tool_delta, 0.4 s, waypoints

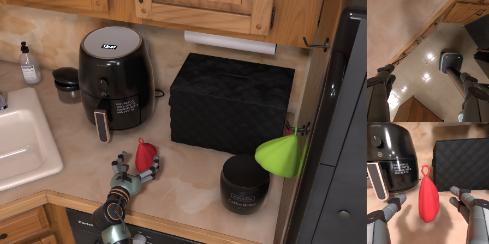R -135 945 944, 28 3 96, 96 0 -28, 87, tips 0 -52 146, 12 52 147, -12 52 147. L -777 641 208, 0 100 0, 88 0 47, 126, tips 0 75 145, 12 -74 147, -12 -74 147. Camera 1027, 0 64 76, 100 0 0

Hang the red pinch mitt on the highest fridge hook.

R487500536502500501491t500504500i500494500m500493500 L500501499500500500500
